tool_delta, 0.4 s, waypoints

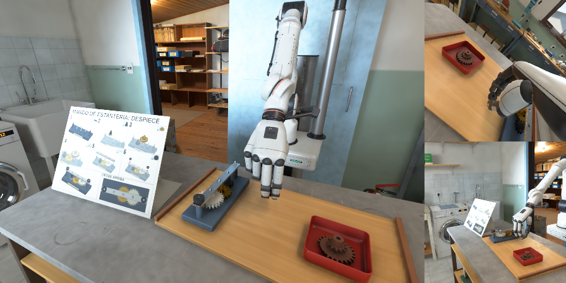R 167 372 531, 0 100 0, -36 0 -93, 21, tips 22 45 176, 33 87 177, 9 87 178, -14 60 80, -31 60 72. Base. Camera 1306, -1 38 92, 100 2 0

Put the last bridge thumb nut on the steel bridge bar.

R485491491500501480486t500511497i499495499m499494497r499501499l500500500 B500500500
